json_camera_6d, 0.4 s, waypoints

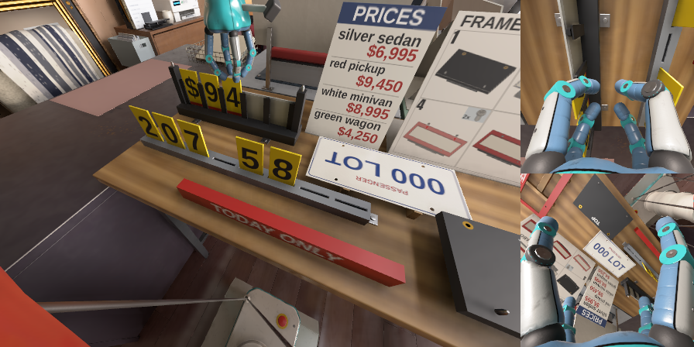R 377 -136 -112, 0 64 77, -91 -31 26, 126, tips 0 -73 123, 72 0 123, 0 72 123, -72 0 123. L -60 -221 381, 1 63 77, 37 72 -59, 28, tips 0 21 123, 21 0 123, 0 -21 123, -21 0 123. Base. Head 24 50. Camera 322, 0 -64 -77
{"right": {"position": [0.377, -0.136, -0.112], "rotation": [-0.406, 0.699, -0.588, -0.914, -0.311, 0.261], "gripper": 0.126, "thumb": [0.000, -0.073, 0.123], "index": [0.072, 0.000, 0.123], "middle": [0.000, 0.072, 0.123], "ring": [-0.072, 0.000, 0.123]}, "left": {"position": [-0.060, -0.221, 0.381], "rotation": [0.929, -0.289, 0.231, 0.370, 0.716, -0.591], "gripper": 0.028, "thumb": [0.000, 0.021, 0.123], "index": [0.021, 0.000, 0.123], "middle": [0.000, -0.021, 0.123], "ring": [-0.021, 0.000, 0.123]}, "base": [0.000, 0.000, 0.000], "head": [0.418, 0.873]}

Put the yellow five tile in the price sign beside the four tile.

{"right": {"position": [0.377, -0.136, -0.112], "rotation": [-0.406, 0.700, -0.587, -0.914, -0.311, 0.261], "gripper": 0.126, "thumb": [0.000, -0.073, 0.123], "index": [0.072, 0.000, 0.123], "middle": [0.000, 0.072, 0.123], "ring": [-0.072, 0.000, 0.123]}, "left": {"position": [-0.021, -0.091, 0.303], "rotation": [0.929, -0.282, 0.240, 0.370, 0.712, -0.596], "gripper": 0.028, "thumb": [0.000, 0.021, 0.123], "index": [0.021, 0.000, 0.123], "middle": [0.000, -0.021, 0.123], "ring": [-0.021, 0.000, 0.123]}, "base": [0.000, 0.000, 0.000], "head": [0.417, 0.872]}
